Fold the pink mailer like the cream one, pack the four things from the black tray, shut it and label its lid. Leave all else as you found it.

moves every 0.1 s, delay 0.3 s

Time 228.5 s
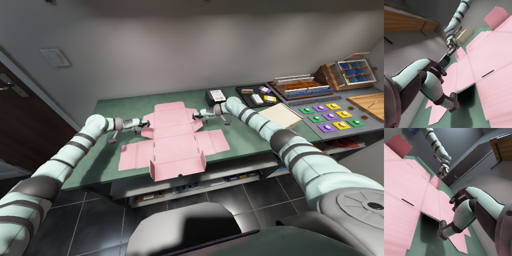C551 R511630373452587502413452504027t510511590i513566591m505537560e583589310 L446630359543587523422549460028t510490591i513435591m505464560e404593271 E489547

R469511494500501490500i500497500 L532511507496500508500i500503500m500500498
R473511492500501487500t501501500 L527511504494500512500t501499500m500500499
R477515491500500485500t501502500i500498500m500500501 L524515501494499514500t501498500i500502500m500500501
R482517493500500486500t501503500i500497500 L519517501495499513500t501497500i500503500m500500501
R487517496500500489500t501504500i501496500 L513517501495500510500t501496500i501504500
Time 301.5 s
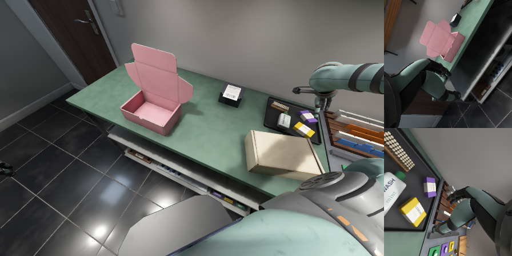C554 R635595361533588466572500569070t512499604i518581605m503581605e617521295 L389585257489596525453517413043t512489604i518433605m503433605e397517163 E473547

hold
hold
hold
hold
hold
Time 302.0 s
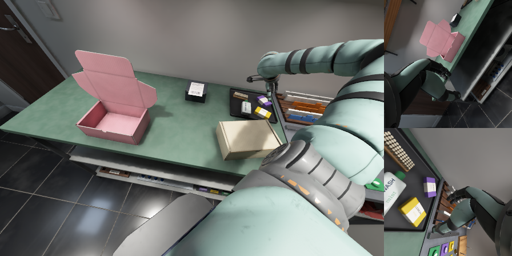C553 R611595381538588472559500580070t512499604i518581605m503581605e605521313 L386585237485596522469517407043t512489604i518433605m503433605e410517146 E464547

R502517497m500499500
R505535495500501500500
R506542495501502500500
R506541495501502500500
R504536496
R501530497t500504500i500497500m500497500
R500520498t500503500i500498500m500499500
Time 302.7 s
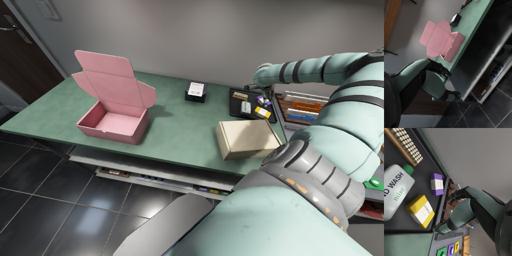C553 R612610380537588471561500579069t512499604i518581605m503580605e607532316 L386585237485596522469517407043t512489604i518433605m503433605e410517146 E464547

R500510499t501508501i500495501m500498500
R500503499t500501500i500499500m501500500
Rt500505500i500496500m500498500
Rt500499500i500500499m500498500
Rt500502500i500499500
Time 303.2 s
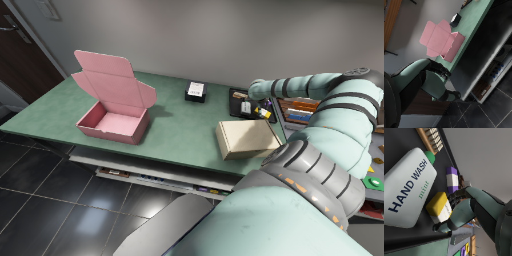C553 R613623379537588471562500579063t513502605i518578605m503578605e608540317 L386585237485596522469517407043t512489604i518433605m503433605e410517145 E464547

Rt500507500i500496500m500497500
Rt500504500i500494500m500495500
Rt500503500m500490500
Rt500503500i500499500m500495500
Rt500499500m500498500
Rt500505500i500496500
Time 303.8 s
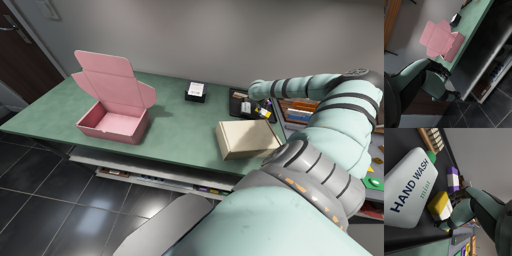C553 R613623379537588471561500579051t513509605i518572605m503573605e608541317 L386585237485596522469517407043t512489604i518433605m503433605e410517146 E464547

Rt500510499i500493500m500498499
Rt501515498i500491499m500496499
hold
Rt501514498i499490499m500494499
hold
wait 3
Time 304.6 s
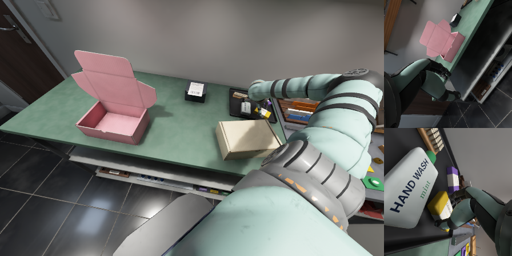C553 R613623379537588471561500579048t513510604i518570605m503570605e608541317 L386585237485596522469517407043t512489604i518433605m503433605e410517146 E464547

R501498498
hold
hold
hold
R500483499
R500466499
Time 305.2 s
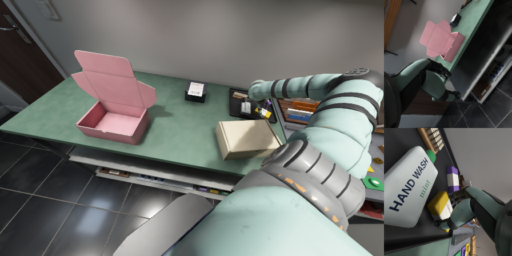C553 R613623379537588471561500579047t513510604i517569605m503570605e608540317 L386585237485596522469517407043t512489604i518433605m503433605e410517146 E464547

R500456499
R498451499t499514498
R486454499500496500500
R472461501500491500500
R459475502499486500500
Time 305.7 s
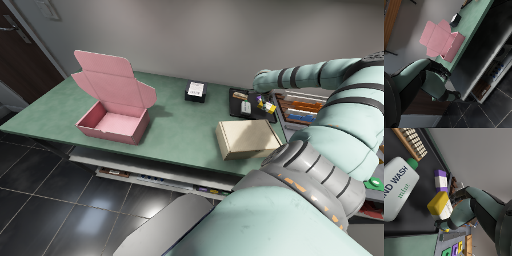C553 R613606379537588471561500579047t513510604i517569605m503570605e606526314 L386585237485596522469517407043t512489604i518433605m503433605e410517145 E464547

R451489503499483500500
R448497503500482500500
R447499503500482501500
R448499502500482501500
R448498500500482500500
